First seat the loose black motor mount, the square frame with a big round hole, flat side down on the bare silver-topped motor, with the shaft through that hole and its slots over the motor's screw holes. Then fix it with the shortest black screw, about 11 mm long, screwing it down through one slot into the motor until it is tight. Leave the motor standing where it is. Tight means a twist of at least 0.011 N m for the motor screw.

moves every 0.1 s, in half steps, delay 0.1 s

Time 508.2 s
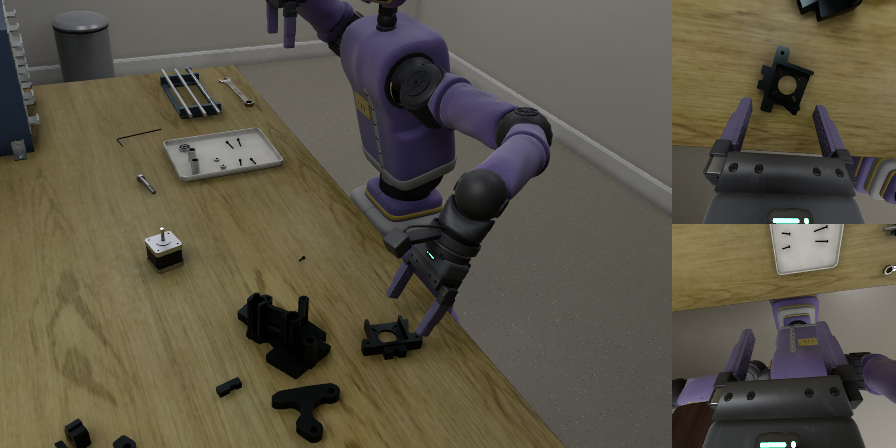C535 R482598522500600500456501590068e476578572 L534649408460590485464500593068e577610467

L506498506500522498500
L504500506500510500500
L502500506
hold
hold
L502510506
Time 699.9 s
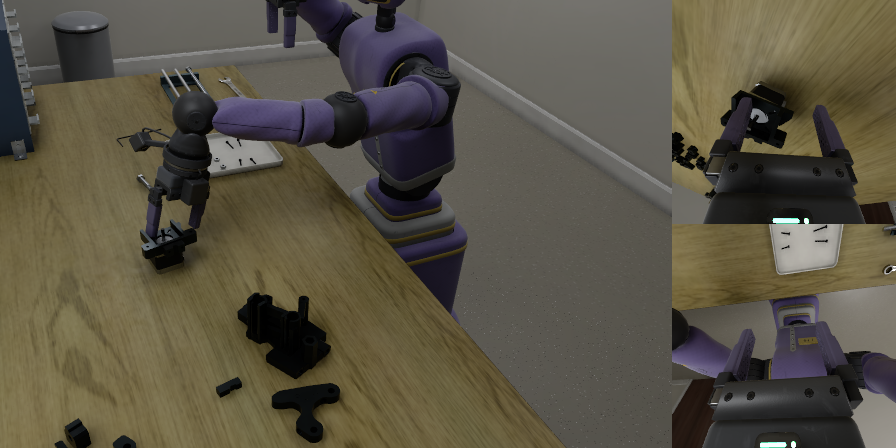C535 R482598523500600500456501590068e476578571 L448650448479597484567526570068e510612476

L516504493493538492500
L516504493493536492500
L514504493493534492500
L510504497496522494500
L508504501
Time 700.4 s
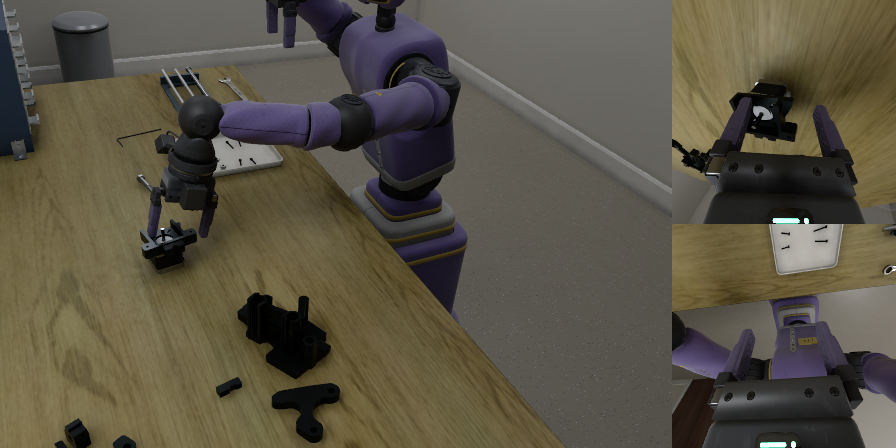C535 R482598523500600500456501590068e476578571 L450650445479597485588526539068e512612474

hold
hold
L506498502
L506494502
L504492504
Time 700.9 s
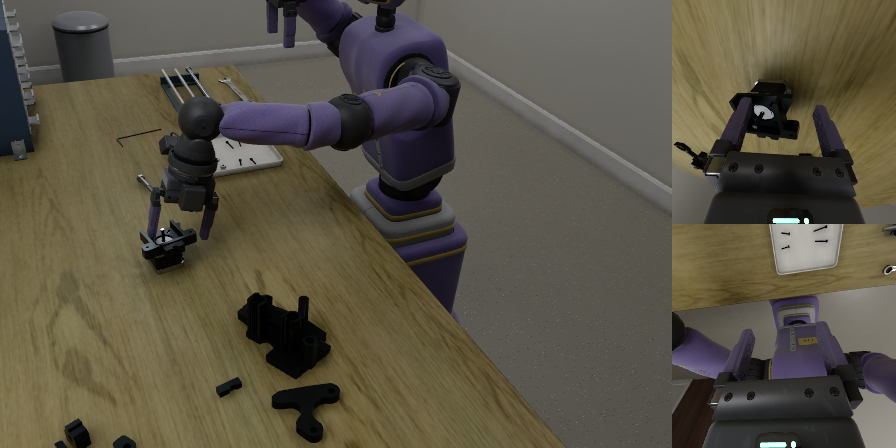C535 R482598523500600500456500590068e476578571 L450650445479597485589525538068e512612474

L505490508502494500500
L499494516506470504500
L495498522511446509500
L492498525513434511500
L489498523513436509500
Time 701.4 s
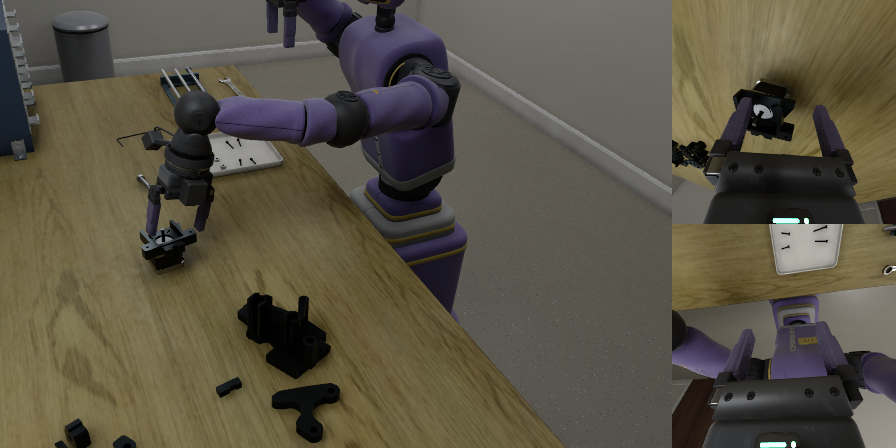C535 R482598523500600500456500590068e476578572 L449649447480597485574525563068e511611476

L493500514508462505500
L501504508502488502500
L506508506
L508510505
hold
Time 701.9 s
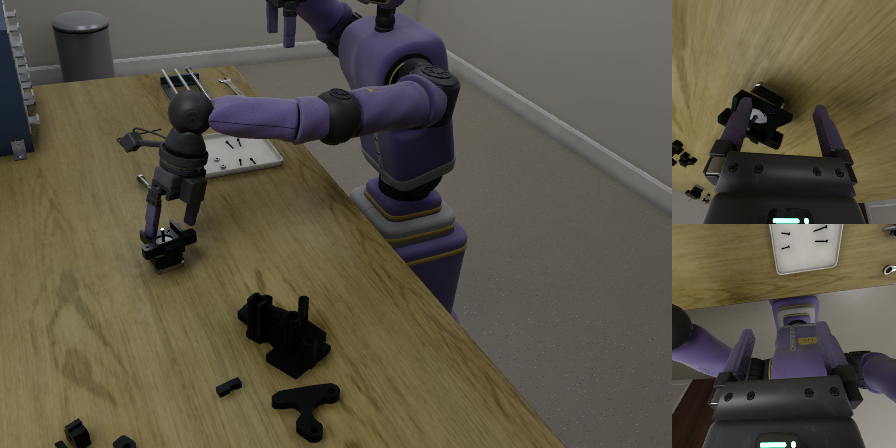C535 R482598523500600500456500590068e476578572 L447650449480597485555524580068e508611478

hold
L512506501498518496500
L518506497493538492500
L520506495491544491500
L518506493491546491500
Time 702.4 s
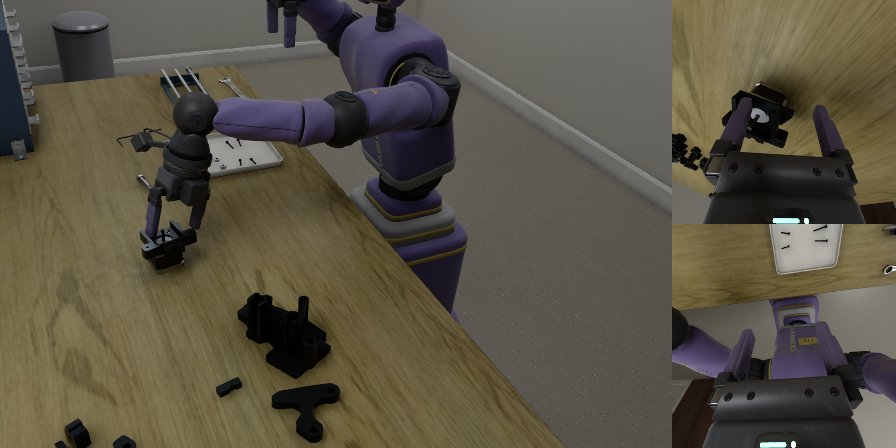C535 R482598523500600500456501590068e476578571 L448650448479596484572526564068e511612475

L518506493491546491500
L516506493491542491500
L512506497495526492500
L508506501500510496500
hold
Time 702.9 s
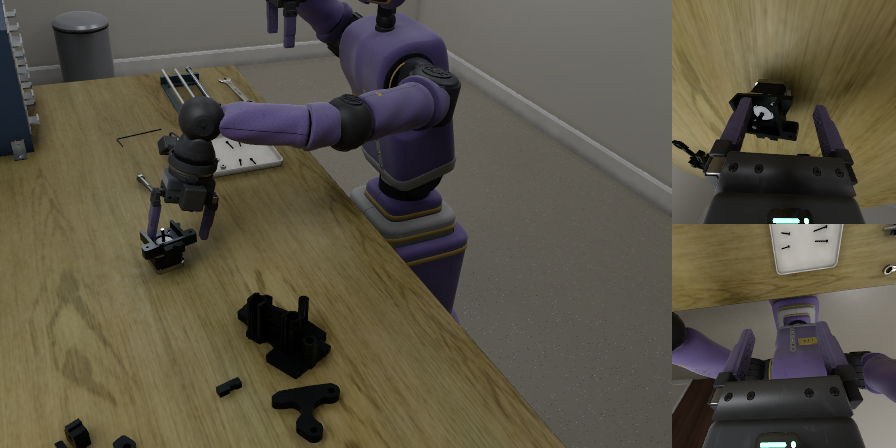C535 R482598523500600500456501590068e476578571 L450650445479596484588526539068e512612474

hold
L506498504
L506494502
L506492502
L505490508502496500500
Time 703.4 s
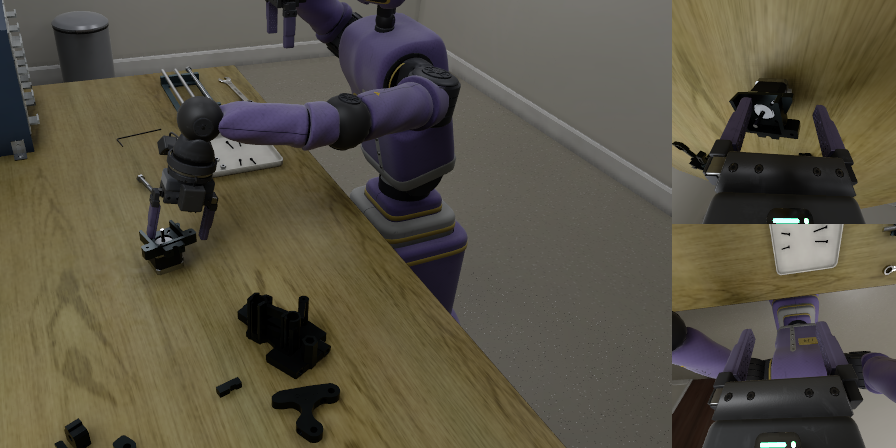C535 R482598522500600500456500590068e476578571 L450650444479597485589525539068e511611475

L501492516506472504500
L493498522511444507500
L490500525513434509500
L489498523513438509500
L495500514509460507500
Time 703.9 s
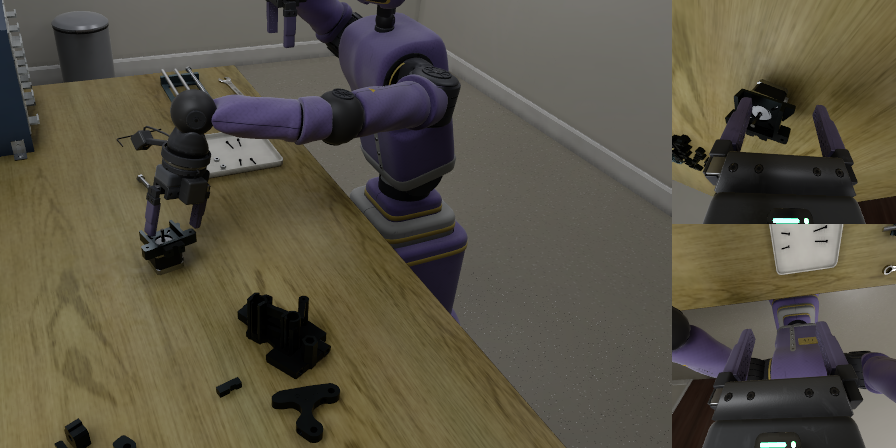C535 R482598523500600500456500590068e476578572 L447649448480597485560524576068e508611478

L503504510
L507508508
L506510506
hold
L506506506
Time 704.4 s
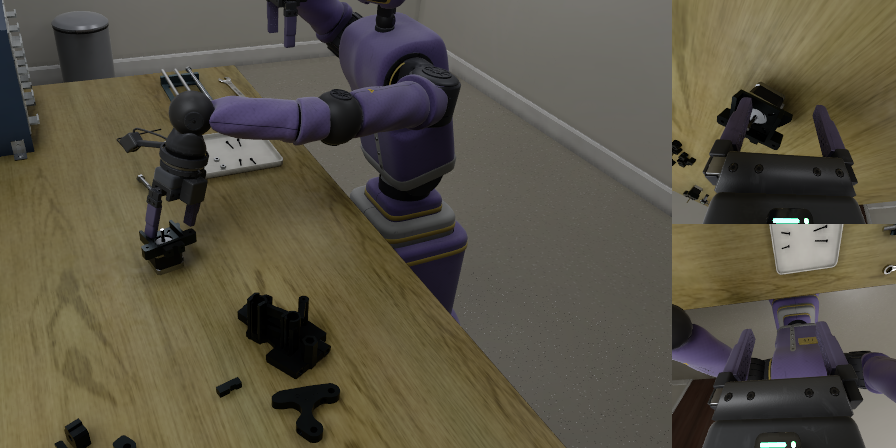C535 R482598523500600500456501590068e476578572 L447650449479597485555524580068e508612478

hold
hold
L510508503500512496500
L514510499497524492500
L514510499495528492500
L514510497495530492500
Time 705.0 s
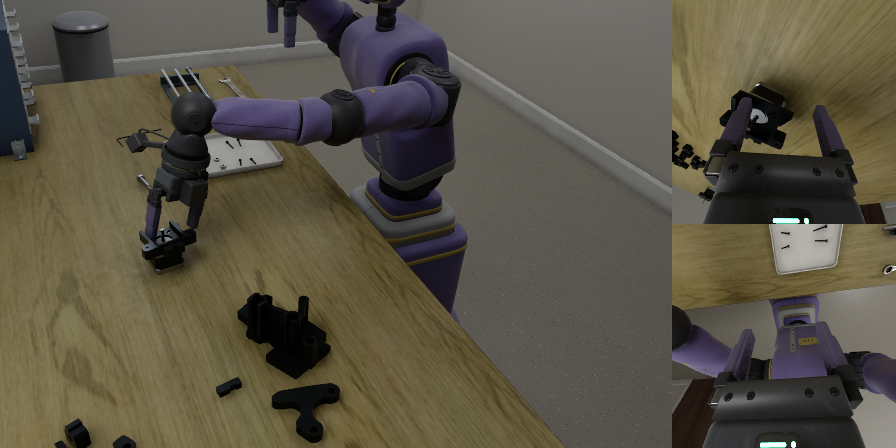C535 R482598523500600500456501590068e476578571 L448650448479597484565526571068e509612477

L514510497495532492500
L514510495495532492500
L514508495497530492500
L512508497497528492500
L510510499498518494500
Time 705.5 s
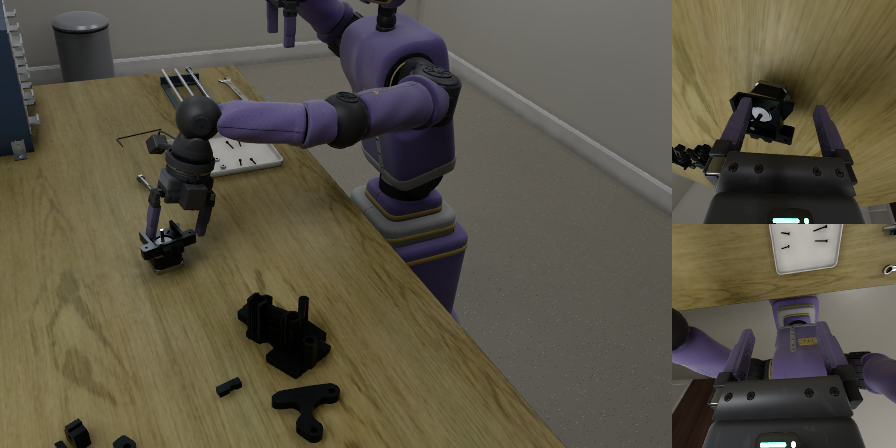C535 R482598523500600500456501590068e476578571 L449650446479597485583526549068e511612476

hold
hold
L506500504
L506492502
L506490504
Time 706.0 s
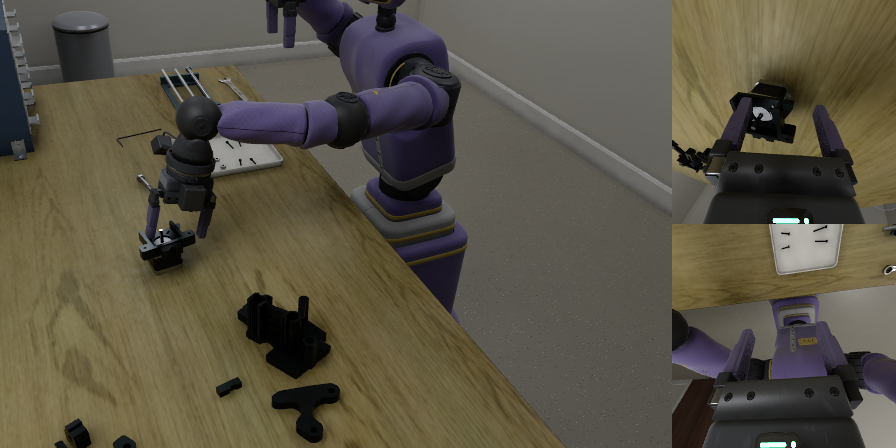C535 R481599522501600500456500590068e476578571 L449650445479597485585525546068e510611476

L507490510502494498500
L499494518508458505500
L490498527515426511500
L491500521511446507500
L501504512504480504500
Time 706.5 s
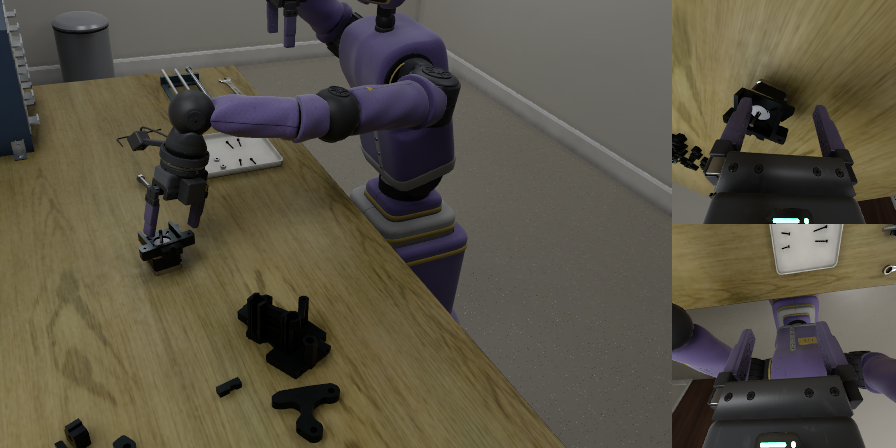C535 R482598523500600500456500590068e476578572 L447649448481597486563523574068e507611479

L507510508
L508514505
L508512505
hold
hold
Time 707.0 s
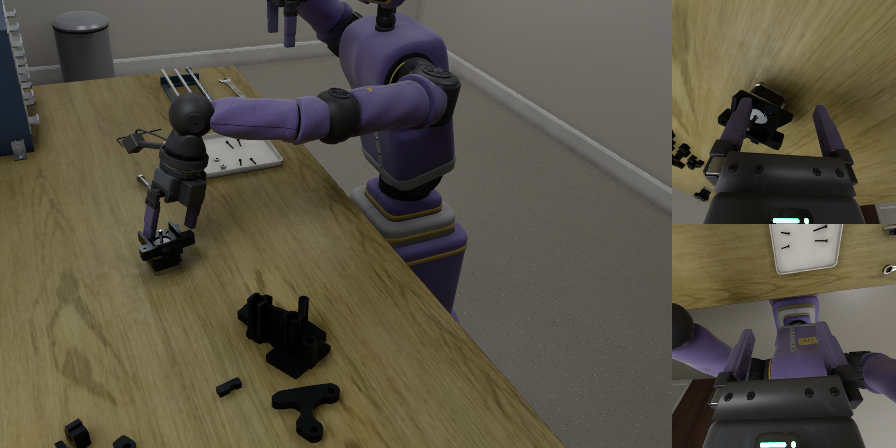C535 R482598523500600500456501590068e476578571 L447650448479597485559525577068e508612479

hold
L514510501498520494500
L518510497493538490500
L518510497493540490500
L516510495495538490500
L516510495495536490500
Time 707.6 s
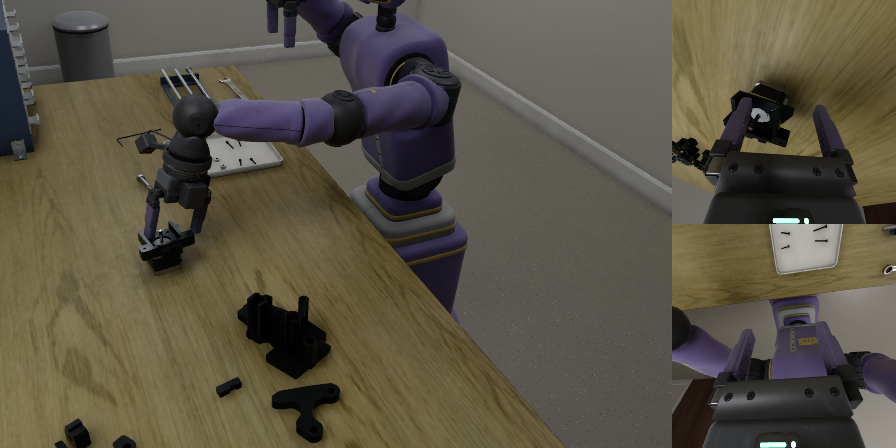C535 R482598523500600500456501590068e476578571 L448650446479596484577526558068e510612477

L514508495495534490500
L512508499497522492500
hold
hold
hold
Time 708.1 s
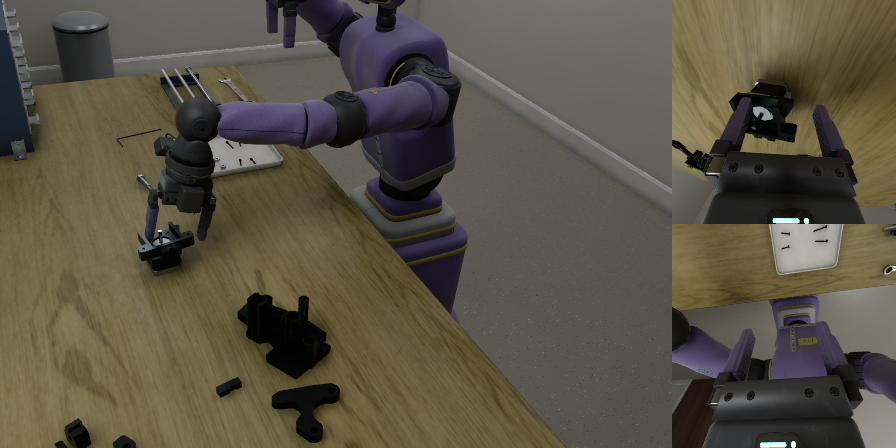C535 R482598523500600500456501590068e476578571 L449650444479597485587526542068e510612476

L508502505
L508494505
L508490505
L509484509
L511472513
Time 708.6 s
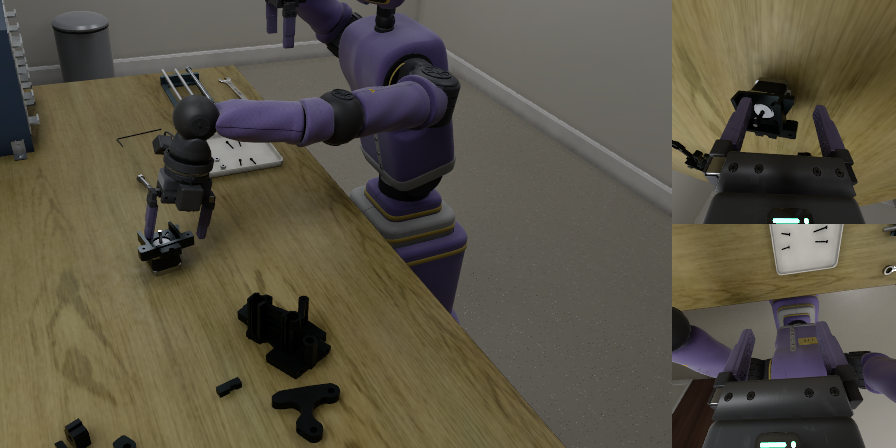C535 R482598522500600500456500590068e476578571 L450649444480597485588524542068e509611477

L513464517
L515466517
L513470517e508482497
L509482513
hold
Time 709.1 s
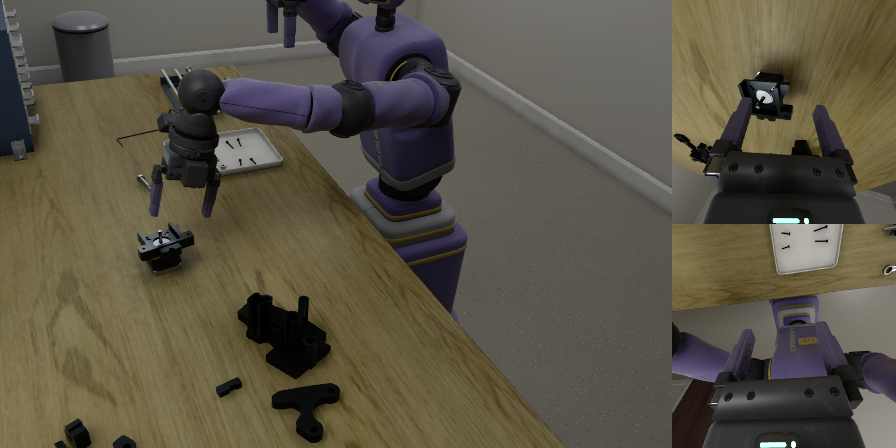C535 R482598523500600500456500590068e476578572 L452641447481597485588524541068e512606475

hold
hold
L513490511
L523480517
L536468526
L544458535
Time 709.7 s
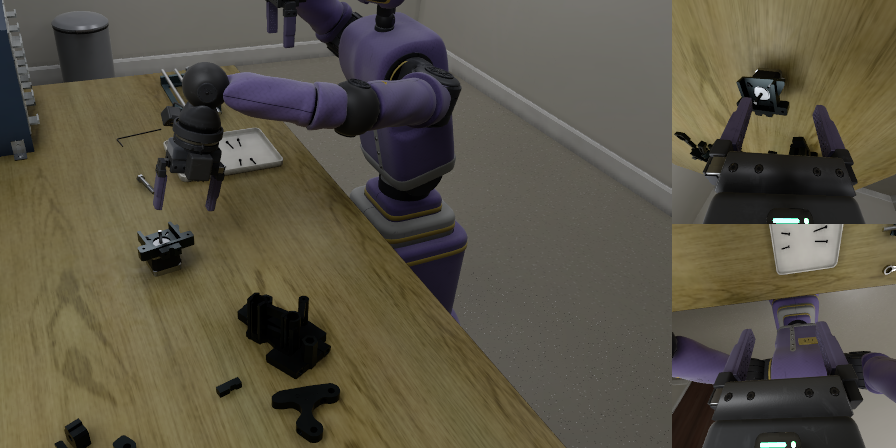C535 R482598523500600500456500590068e476578572 L453638448481597485588524541068e515605473

L549450539
L547452537
L536464528
L523476519
L513488511
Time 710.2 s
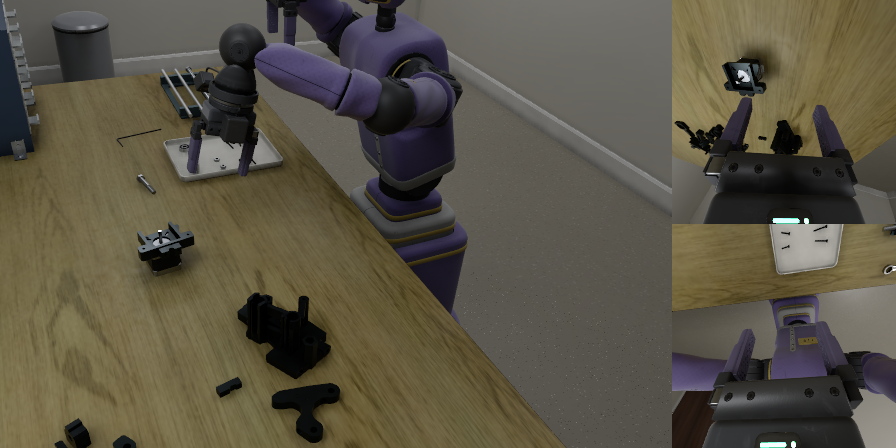C535 R482598523500600500456501590068e476578572 L465626457480597485588524541068e528600468

hold
hold
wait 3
L498498502
hold
hold
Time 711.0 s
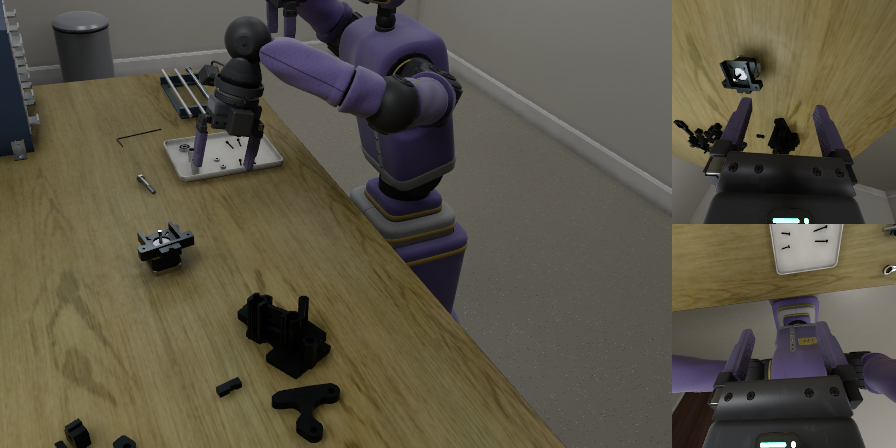C535 R482598523500600500456500590068e476578572 L466626457481597485588524542068e528600468

hold
hold
hold
hold
hold
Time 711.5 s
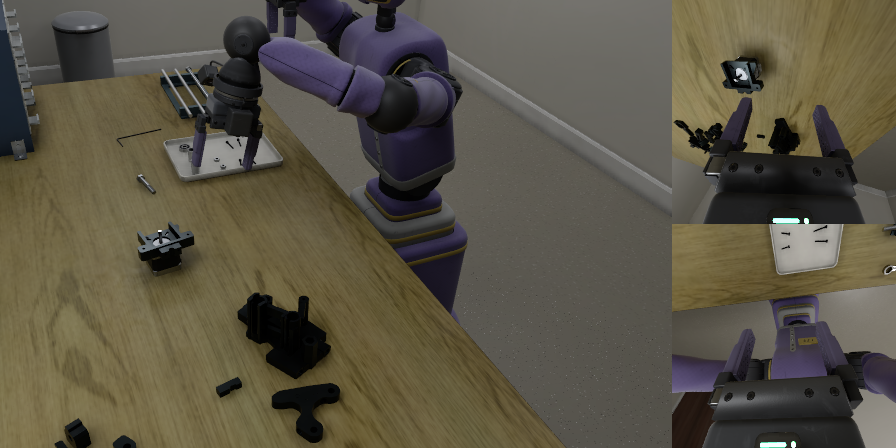C535 R482598523500600500456500590068e476578572 L466626457481597485588524542068e528600468

hold
hold
hold
hold
hold
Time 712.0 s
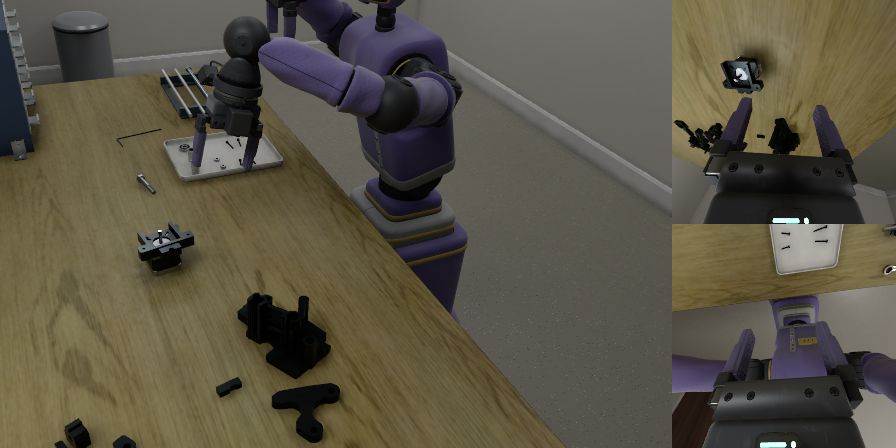C535 R482598523500600500456500590068e476578572 L466626457481597485588524542068e528600468

done
